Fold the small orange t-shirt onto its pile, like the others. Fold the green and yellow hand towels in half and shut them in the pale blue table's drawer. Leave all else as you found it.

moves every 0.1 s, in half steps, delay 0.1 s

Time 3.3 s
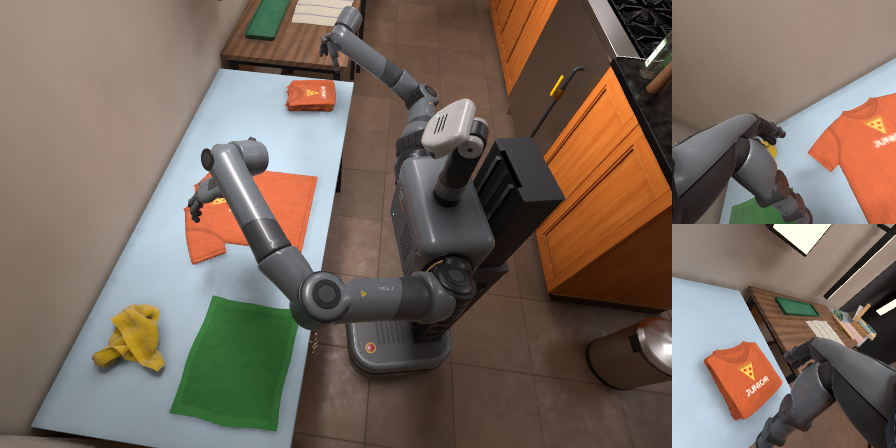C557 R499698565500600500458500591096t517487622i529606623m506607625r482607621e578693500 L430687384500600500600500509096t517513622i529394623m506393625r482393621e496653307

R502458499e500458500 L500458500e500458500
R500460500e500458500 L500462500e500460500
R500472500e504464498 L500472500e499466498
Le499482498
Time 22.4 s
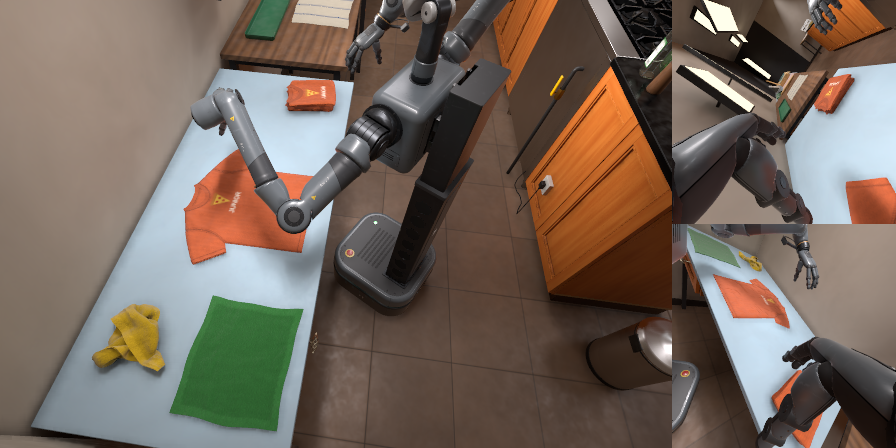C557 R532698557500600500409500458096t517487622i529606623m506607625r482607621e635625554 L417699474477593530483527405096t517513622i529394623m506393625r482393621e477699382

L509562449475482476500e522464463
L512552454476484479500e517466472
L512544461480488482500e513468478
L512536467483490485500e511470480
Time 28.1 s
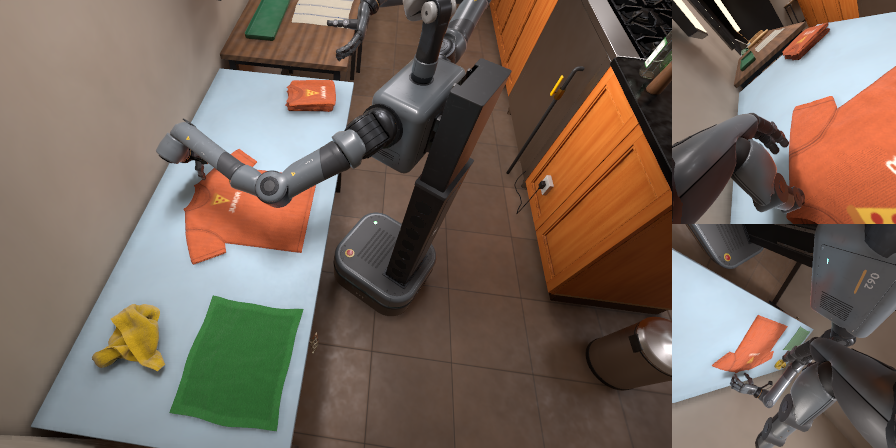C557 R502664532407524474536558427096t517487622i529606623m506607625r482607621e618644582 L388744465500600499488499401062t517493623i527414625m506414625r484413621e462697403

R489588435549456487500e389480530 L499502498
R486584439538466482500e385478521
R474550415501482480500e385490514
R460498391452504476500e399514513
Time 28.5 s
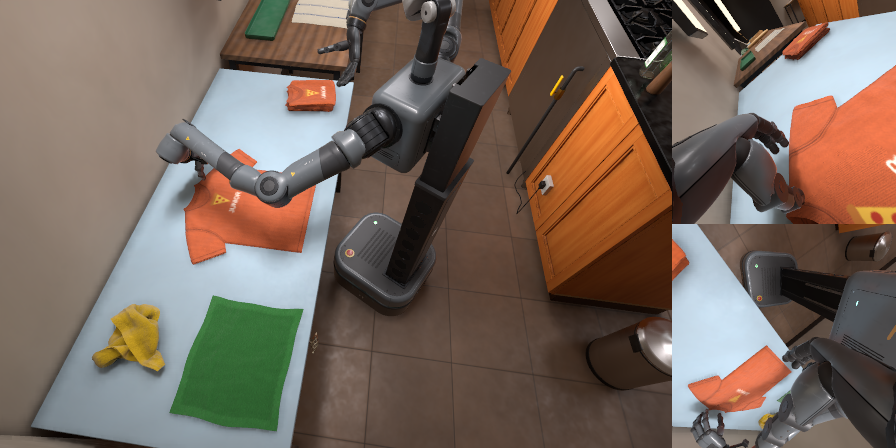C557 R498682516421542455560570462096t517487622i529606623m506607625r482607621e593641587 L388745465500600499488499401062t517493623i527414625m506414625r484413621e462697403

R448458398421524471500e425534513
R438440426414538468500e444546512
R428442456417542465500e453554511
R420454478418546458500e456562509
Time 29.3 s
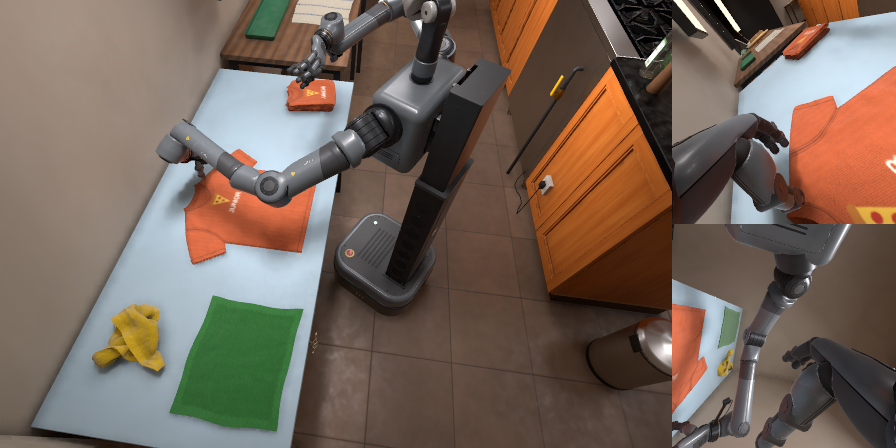C557 R466671495420542458521453414096t517487622i529606623m506607625r482607621e569662590 L388745465500600499488499401062t517493623i527414625m506414625r484413621e462697403

R437556530446540431500e481572495
R447568534452538431500e490568496
R457572539457536431500e496560495
R473576541462532433500e502556495
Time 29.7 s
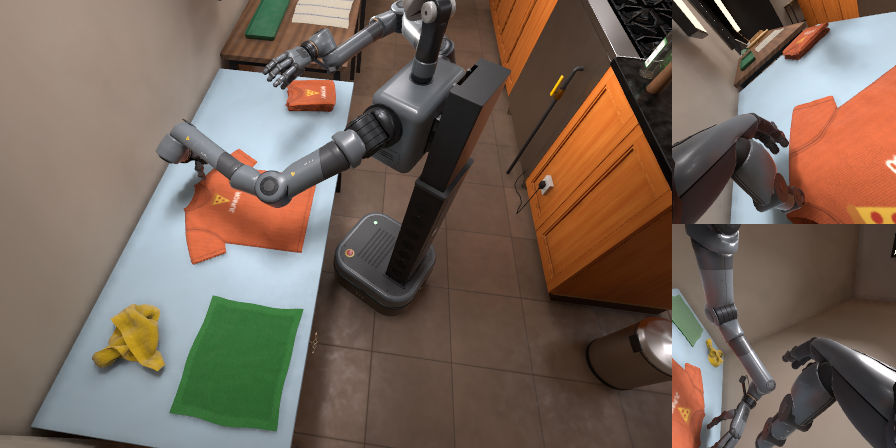C557 R455683501433562458474428435096t517487622i529606623m506607625r482607621e565675588 L388745465500600499488499401062t517493623i527414625m506414625r484413621e462697403

R488574539467526436500e507550495
R500572532472520436500e509544496
R513570516480512439500e505534496
R522568500492502447500e494530491
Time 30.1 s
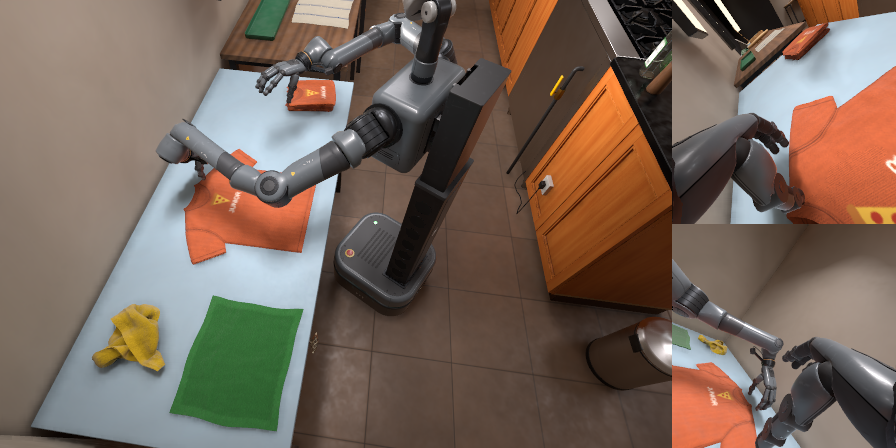C557 R454700507461578451432440459096t517487622i529606623m506607625r482607621e566684587 L388745465500600499488499401062t517493623i527414625m506414625r484413621e462697403

R524558479505490459500e480524487
R523544467519478473500e465516482
R521532461531470485500e455504479
R519524462535464495500e449498475
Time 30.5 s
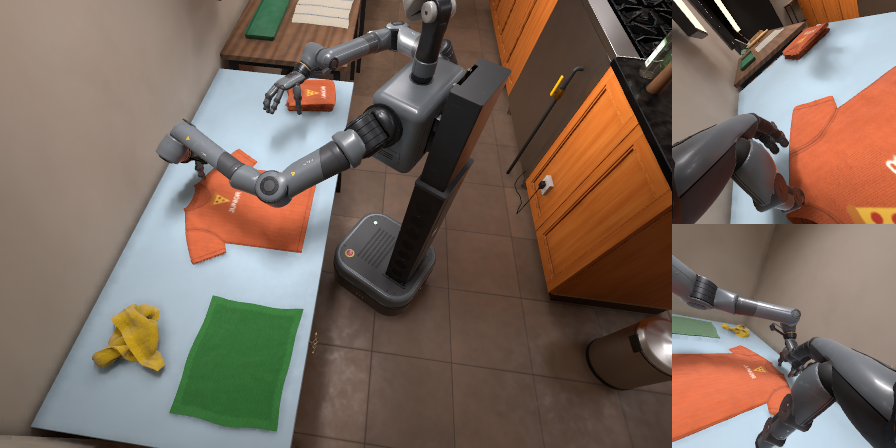C557 R460712502488588455423463448096t517487622i529606623m506607625r482607621e559688583 L388745465500600499488499401062t517493623i527414625m506414625r484413621e462697403

R518518465535462501500e452492476
R518512469533462502500e453492476
R515510474531464502500e457494474
R515508479527466502500e462494475
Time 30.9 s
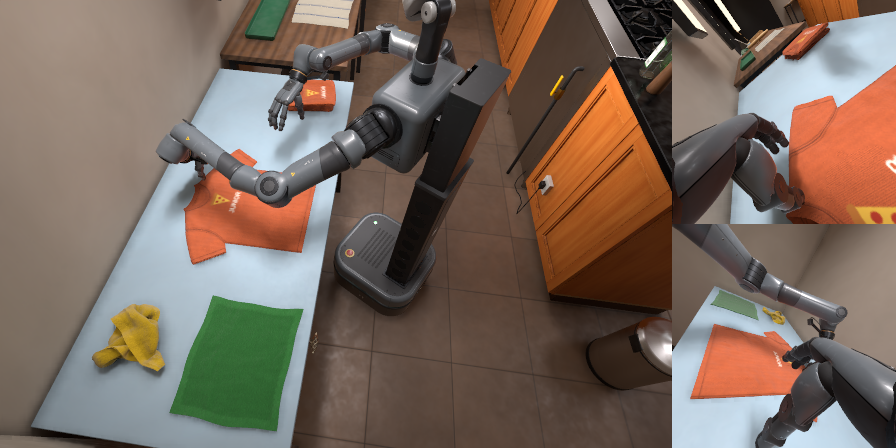C557 R465717496498597477441481421096t517487622i529606623m506607625r482607621e549686578 L388745465500600499488499401062t517493623i527414625m506414625r484413621e462697403

R514506481522468502500e468492479
R515504483518472501500e473494481
R513502488516476502500e479492485
R510500492512482502500e484494487
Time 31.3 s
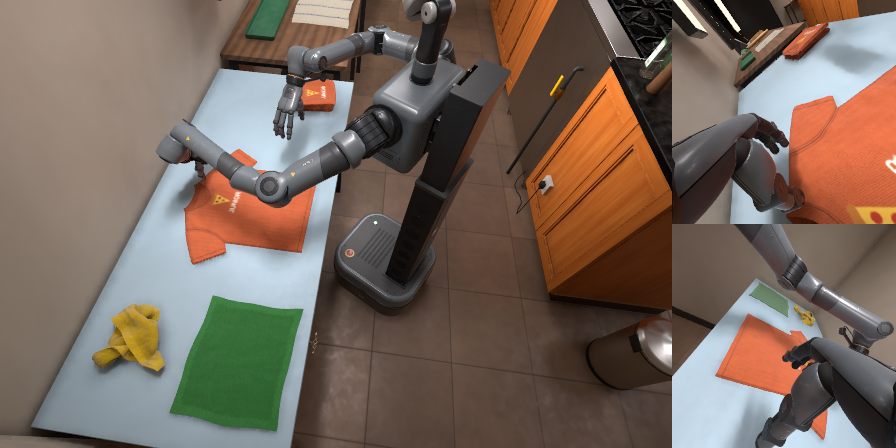C557 R468718492500600493461494408096t517487622i529606623m506607625r482607621e543685574 L388745465500600499488499401062t517493623i527414625m506414625r484413621e462697403

R508500493509486501500e487496490
R505500496506490500500e491498493
hold
hold
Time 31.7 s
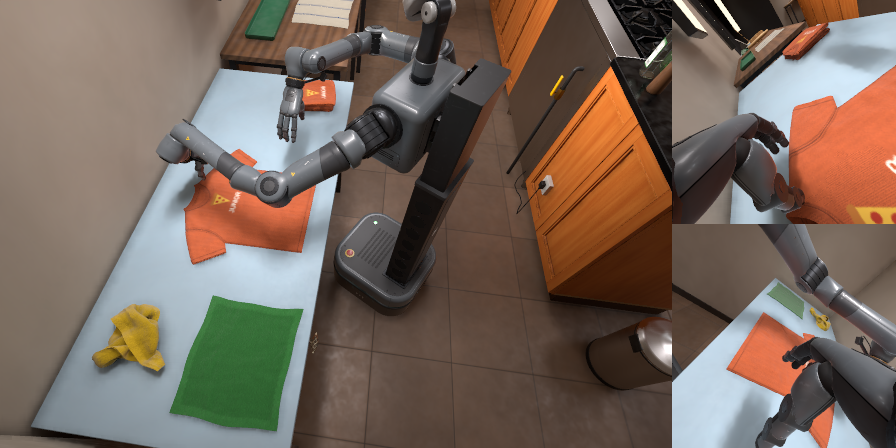C557 R469718491500600500471500404096t517487622i529606623m506607625r482607621e541684572 L388745465500600499488499401062t517493623i527414625m506414625r484413621e462697403

hold
R506512483500498500500r500498500
R511526463501496502500t500505502i500497501m500498500r500495500
R514530454501494502500t500502501i500498501r500498500
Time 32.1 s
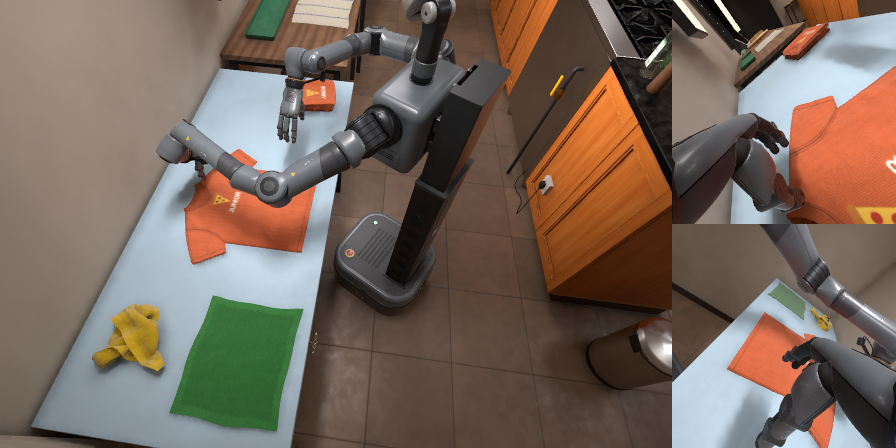C557 R470721488500600500472500404096t517488622i529605624m506607625r482604621e540686571 L388745465500600499488499401062t517493623i527414625m506414625r484413621e462697403

R514530455500494500500t500504501i500496501m500495500r500495500
R513530458500494500500t500504501i499495501m500495500
R512528456500494500500t500506501i500496500m500495500r500495500
R513528458500494500500i500499499m500495500r500496500
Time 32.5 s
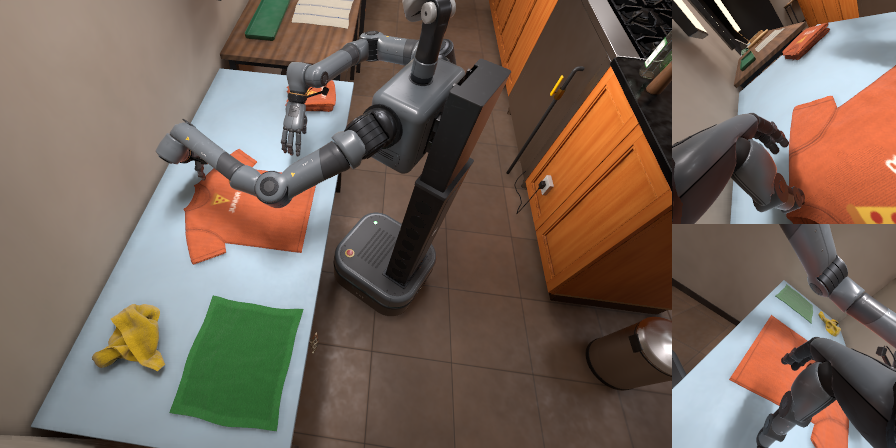C557 R473727479500600500476500403091t517492623i528597626m506602625r483600621e537689566 L388745465500600499488499401062t517493623i527414625m506414625r484413621e462697403

R513530458500494500500i500502498m500495500r500495500
R514530455498494501500i500503498m500495500
R512528456498494501500t500503500i500501498m500495500r500495500
R513528458500494500500t500505500i500498498m500499500r500498500
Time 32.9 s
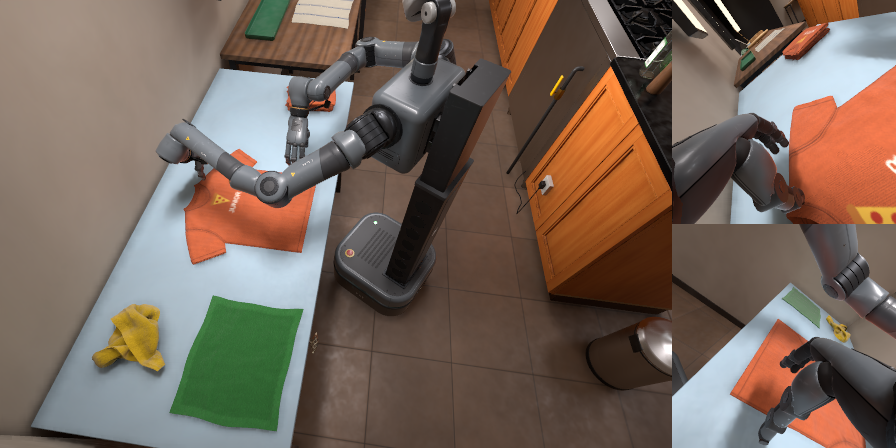C557 R476733469500600500481500402082t517497625i528594627m506596624r483595621e534692562 L388745465500600499488499401062t517493623i527414625m506414625r484413621e462697403

R513528458t500503501i500502499m500497500r500498500
R513530458500496500500t500499499i500505499r500498500
R513530458500494500500t500503499i500499499m500495500r500495500
R512528456499494503500t500506498i499491499m500495500
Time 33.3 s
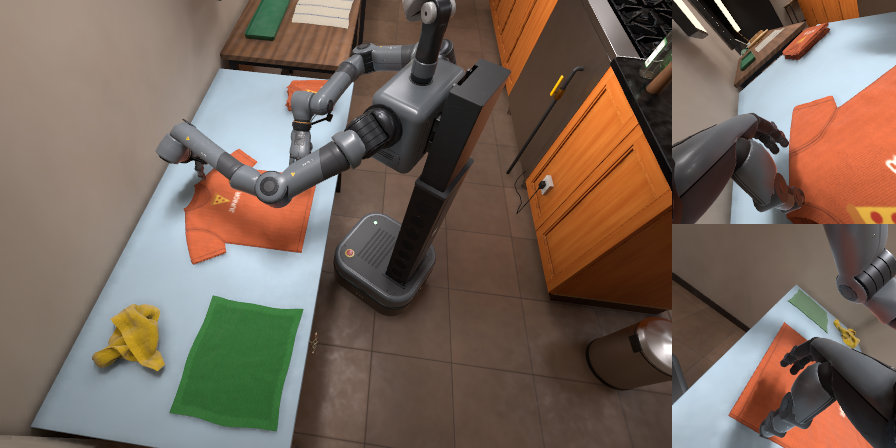C557 R478740460500600500484500401079t517500625i528597625m506592624r483592621e531695556 L388745465500600499488499401062t517493623i527414625m506414625r484413621e462697403

R513526458499494503500t500507499i499490499m500495500r500495500
R507516475500496500500i500496500m500496500
Rt500504500i500498500m500498500
Rt499501500i500499500
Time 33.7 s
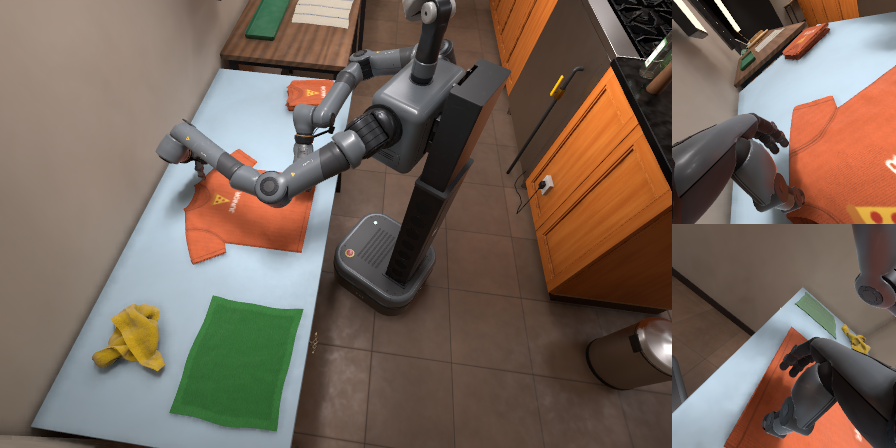C557 R480745453500600500488500401064t517507623i527588625m506587625r484586621e530697552 L388745465500600500488500401062t517493623i527414625m506414625r484413621e462697403

hold
hold
R502500499
R502506499 L503504501
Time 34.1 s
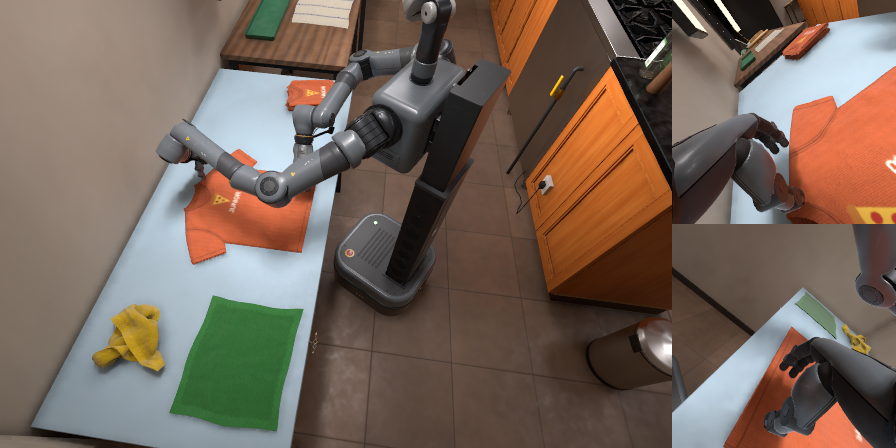C557 R480745453500600500488500401062t517507623i527586624m506587625r484586621e530697552 L388745465500600500488500401062t517493623i527414625m506414625r484413621e462697403

R501514502 L503514501
R501520502 L503520501
R500522500 L503522501
R500522500 L504522500
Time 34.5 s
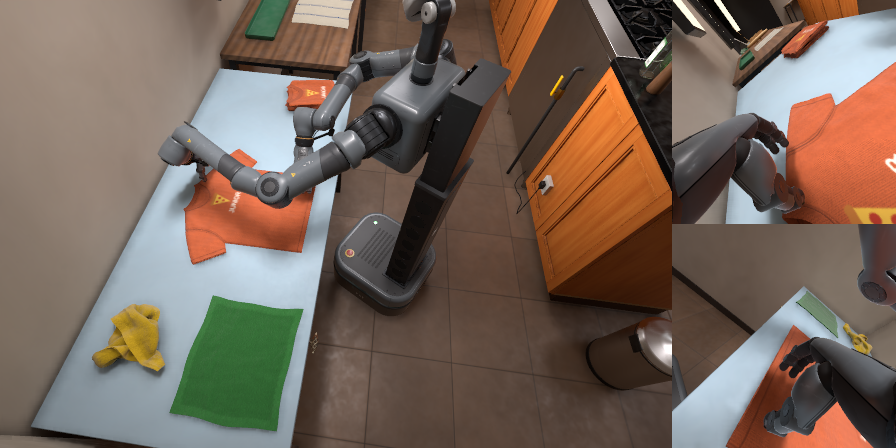C557 R480748453500600500488500401062t517507623i527586624m506587625r484586621e531698552 L389748465500600500488500401062t517493623i527414625m506414625r484413621e462698404

R500522500 L504522500502500499500
R500522500 L503520503
R501522502 L503520501
R501516502 L503516501
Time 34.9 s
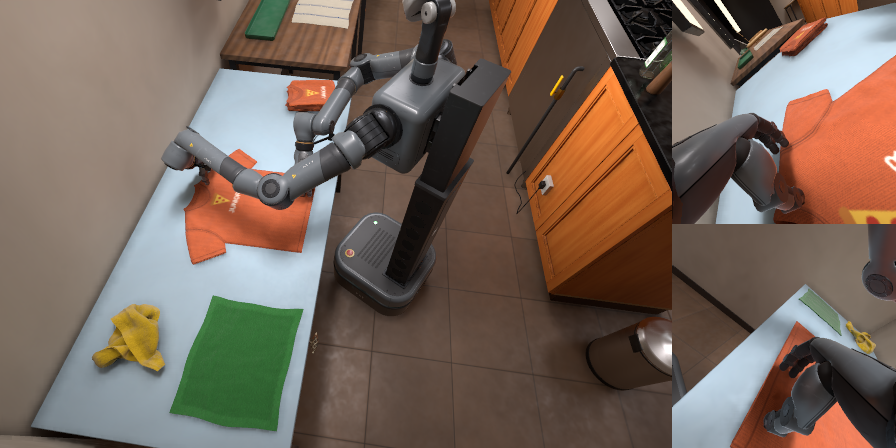C557 R480753453500600500488500401062t517507623i527586624m506587625r484586621e531700551 L390753465500600500488500401062t517493623i527414625m506414625r484413621e463700404

R500508500 L503508501
hold
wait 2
R501502502 L500502500
R501504502 L500504500
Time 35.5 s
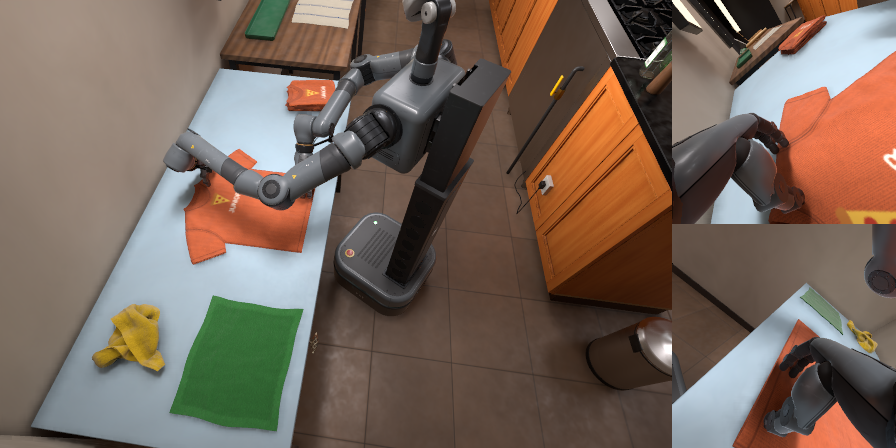C557 R480754453500600500488500401062t517507623i527586624m506587625r484586621e531701551 L390754465500600500488500401062t517493623i527414625m506414625r484413621e463701404

R500504500
hold
R502500499
hold
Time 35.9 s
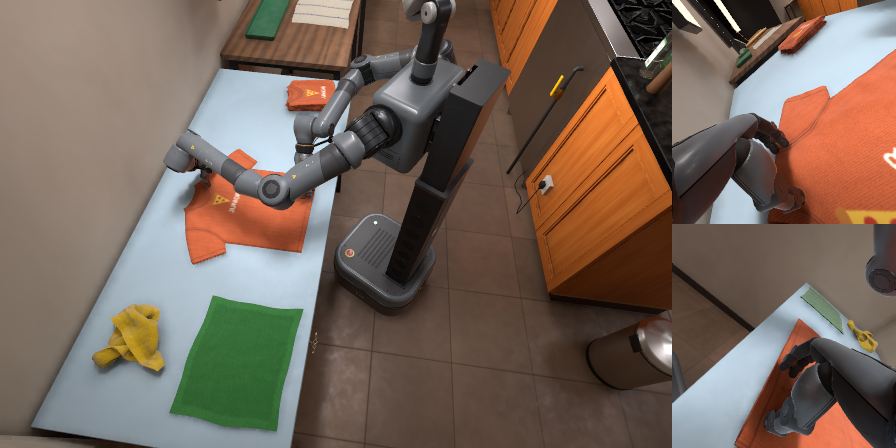C557 R480755453500600500488500401062t517507623i527586624m506587625r484586621e532701551 L390755465500600500488500401062t517493623i527414625m506414625r484413621e463701404

hold
hold
R500502500 L500502500
R500504500 L500506500
R500504500
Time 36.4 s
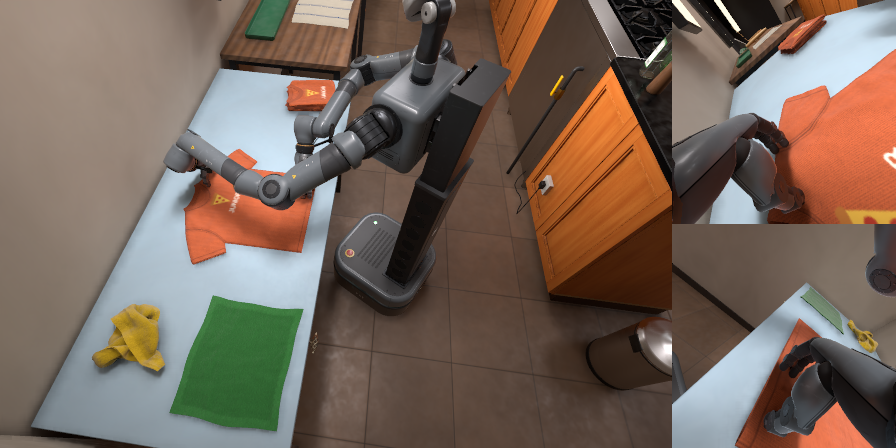C557 R480756453500600500488500401062t517507623i527586624m506587625r484586621e532701551 L390755465500600500488500401062t517493623i527414625m506414625r484413621e463701404

hold
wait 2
R500502500 L502502499
R500504500 L502504499
R502504499 L500504500
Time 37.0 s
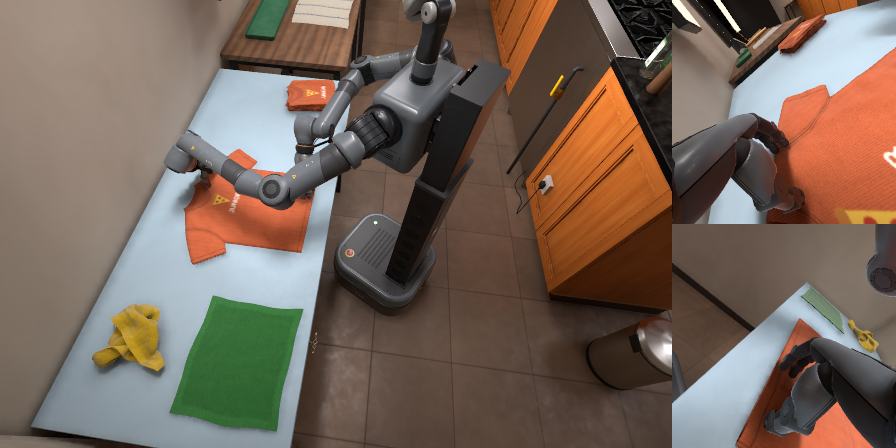C557 R480756453500600500488500401062t517507623i527586624m506587625r484586621e532702551 L390756465500600500488500401062t517493623i527414625m506414625r484413621e463702404

hold
hold
hold
R500502500 L500502500
R500504500 L500504500
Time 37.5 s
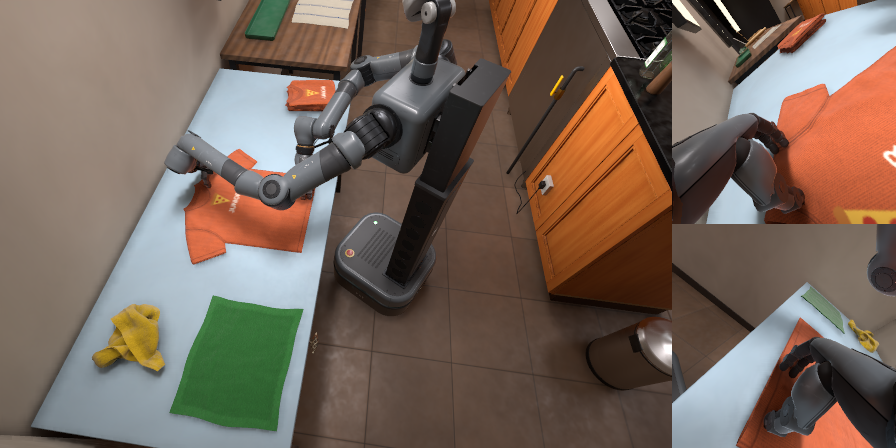C557 R480757453500600500488500401062t516507623i527586624m506586624r484586621e532702551 L390757465500600500488500401062t517493623i527414625m506414625r484413621e463702405

R500504500
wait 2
L500502500
L500504500
Rt501500501 L500504500
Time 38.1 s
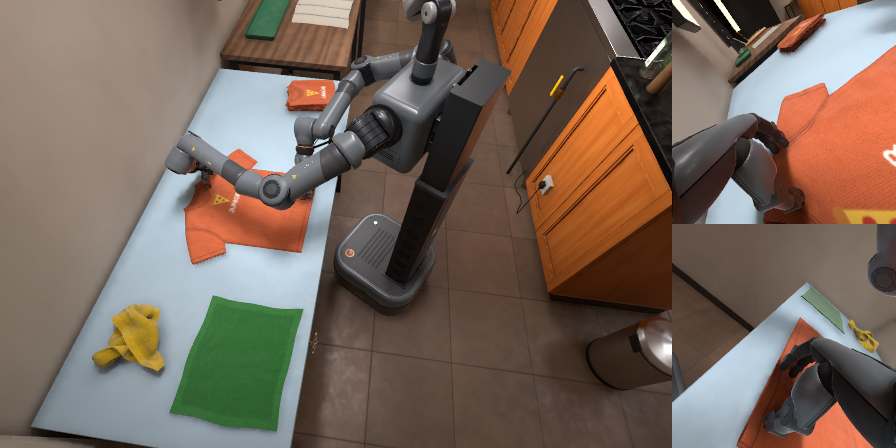C557 R480757453500600500488500401062t516507623i527586624m506586624r484586621e532702550 L390757465500600500488500401062t517493623i527414625m506414625r484413621e463702405

Ri500500501m500500501
Li500499500
hold
Rt500502500i500498500m500499500r500496500 Lt500497500i500502500m500502500r500503500
Rt500510499i500494499m500497499r501494500 Lt500494500m500501500r501507500
Rt501520498i499489499m500494499 Lt500490500i500504500m500502500
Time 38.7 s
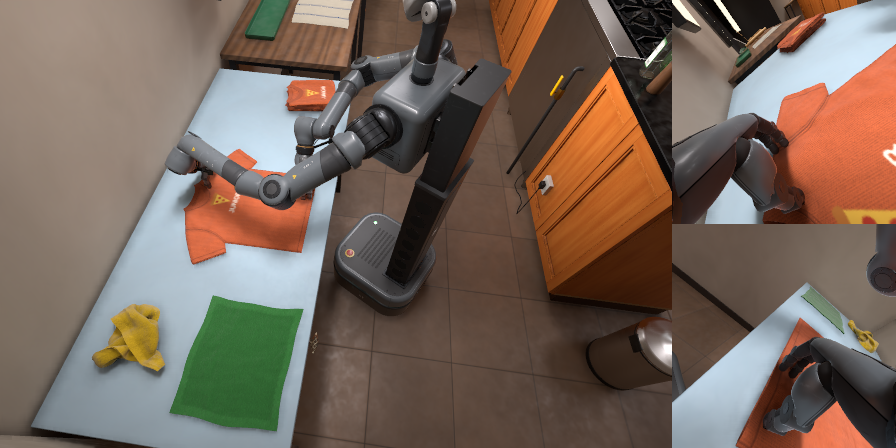C557 R480757453500600500488500401061t517508624i527585625m506586625r484584621e532702550 L390757465500600501488501401061t517492623i527415625m506414624r484415621e463702405

Rt501524497i499487499m500492499r500496500 Lt500490500i500505500m500503500r500505500
Rt501516498i499489499m500491500r501493500 Lt500492500i500505500m500504500r500503500
Rt500506499i499492499m500492500r501490500 Lt500493500i500506500m500504500r500503500
Rt500499500m500494500r501491500 Li500505500m500504500r500504500
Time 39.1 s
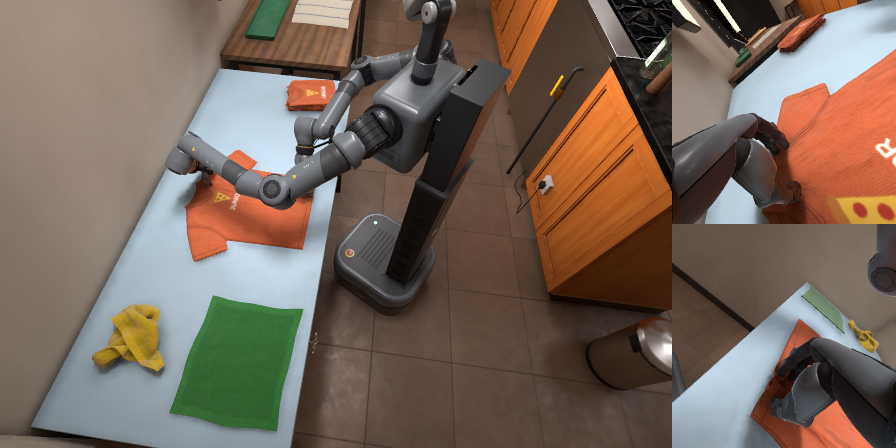C557 R480757453500600500488500401028t518530622i526572624m506576624r485577621e532702550 L390757466500600501488501401048t517483623i527419625m506418624r485421621e463702405

Rt500495501i500500501m500498500r500497500 Li500504500m500504500r500504500
Rt500489502i501506501m500504501r500505500 Li500503500m500504500r500505500
Rt499486502i501509501m500507501r499509500 Lt500499500r500504500
Rt499487501i501510500m500507501 Lm500502500r500504500
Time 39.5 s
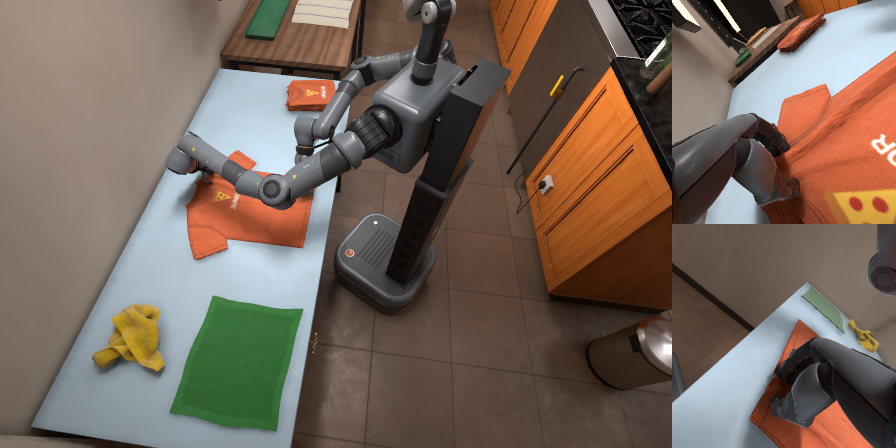C557 R480757453500600500488500401033t517524623i526572624m506574624r485574621e532702550 L390757466500600500488501401040t517479623i526423625m506422624r485426621e463702405

Rt499490500i501508500m500506500
Rt500492500 Lt500501500i500501500m500501500r500502500
Ri500503500
Rt500501500i500499500m500499500r500498500
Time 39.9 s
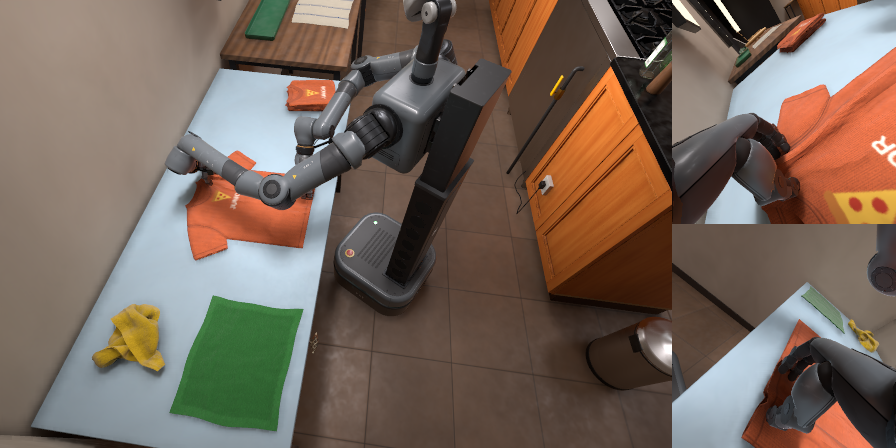C557 R480757453500600500488500401052t516512624i527581624m506580624r485579621e532702550 L390757466500600501488501401039t517480623i526424625m506424624r485429621e463702405

Rt501507500m500500501r500496500 Lt500501500r500499500
R500504500t501514499i500494500m500498500 Lt500503500i500499500m500499500r500495500
Rt501521497i499490499m500495499 Lt500504500r499493500
Rt502524495i499487498m500493499r500498500 Lt500501500i500501500m500501500r500497500
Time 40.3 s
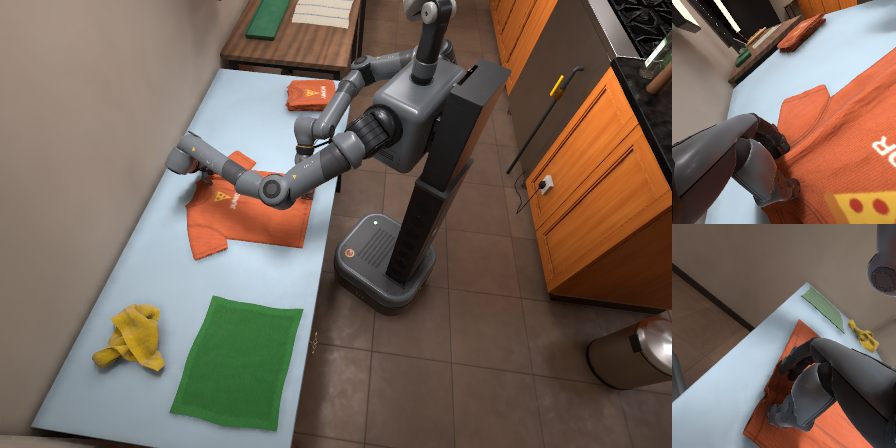C557 R480757453500600500488500401038t517523623i526576624m506578624r485576621e532702550 L390757466500600501488501401042t517482623i526424625m506423624r485425621e463702405

Ri499489498m500493499r500496500 Lr500499500
Rt501506499i500494500m500494500r501494500 Lt500497500i500502500m500501500r500505500
Rt499497502i500498501r501493500 Lt500492499i500504499m500501500
Rt499495503i500500501m500498501 Lt500491499i500505499m500501500r500504500
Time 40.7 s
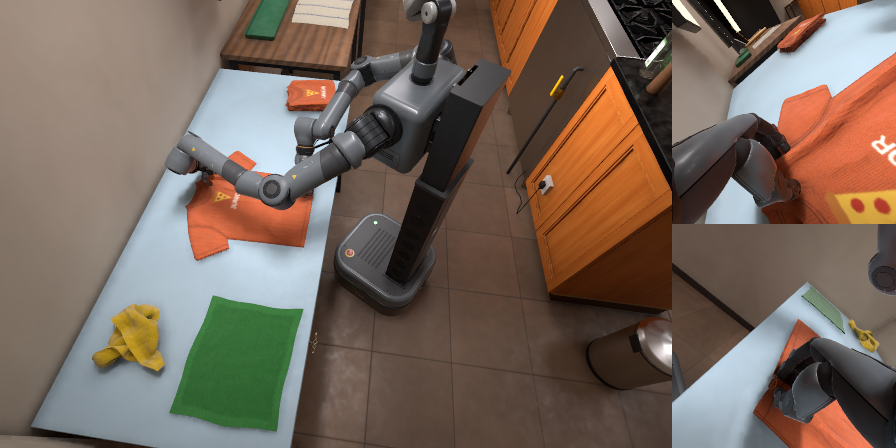C557 R480757453500600500488500401015t518537620i525567623m506570623r485570621e532702550 L390757466500600501488501401039t517480623i526425625m506425624r485428621e463702405

Rt499493502i500502501m500500501r500498500 Lt501487498i499507499m500503500r500502500
Rt499490502i500504501m500502501r500503500 Lt501489498i500506499m500504499r500502500
Rt499487502i501506501m500503501r500505500 Lt501493499r500503500
Rt499489502 L500502500t500499500i500502500m500503500r500504500
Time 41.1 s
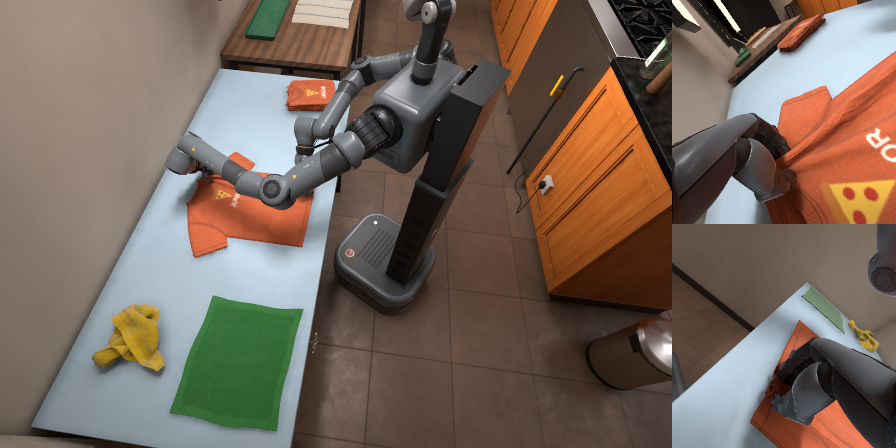C557 R480757453500600500488500401026t517528623i526569624m506571624r485570621e532702550 L390757465500600500488500401021t518467621i525432623m506428623r485431621e463702405

Rt500490501i500505501m500503501 Lt499503501i500500501
Ri500504500r500501500 Lt499504501r500503500
Rt500494500 Lt499504502
Rt500500501i500499500m500499500r500498500 Lt500503501r500502500
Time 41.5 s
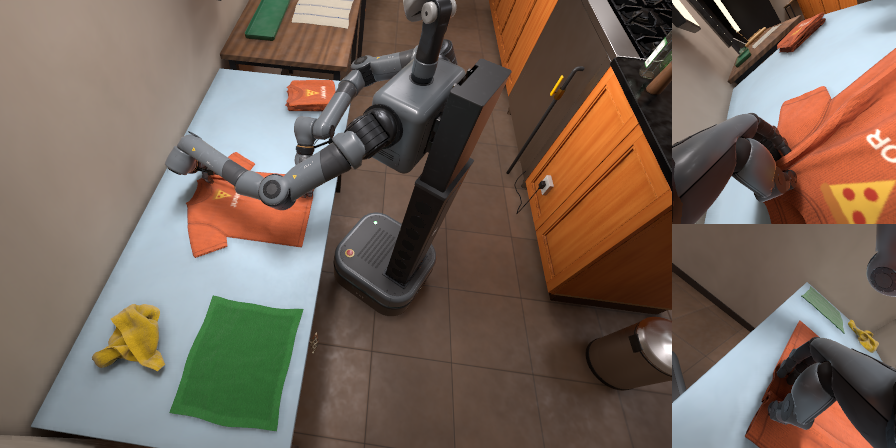C557 R480757453500600500488500401037t517520624i526573624m506573625r485573621e532702550 L390757465500600500488500401023t517471623i525433624m506430624r486434621e463702405

Rt500505500i500497500r501494500 Lt500503501i500499501r500499500
Rt501511498i500494499m500498499 Lt500504501i500498501r500496500
Rt501516496i499492498m500496499 Lt500505501i500497501m500499501r500495500
Rt501512497i500494499r500498500 Lr500496500
